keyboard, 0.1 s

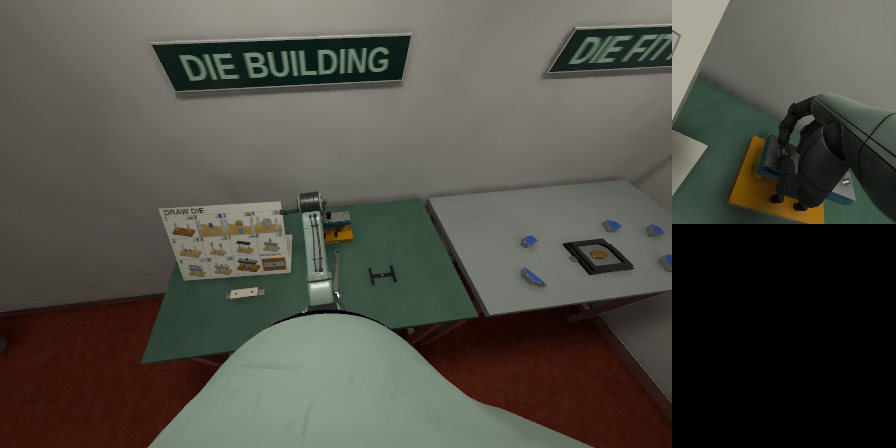R -95 734 597, -1 100 0, 3 0 100, 7, tips 14 37 128, 33 73 130, 8 53 86, -14 50 77. Base. Head -6 52. Camera 846, 0 79 61, 100 0 0

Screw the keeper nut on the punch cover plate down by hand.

> x7 thumb 2 2 0 index -1 -2 0
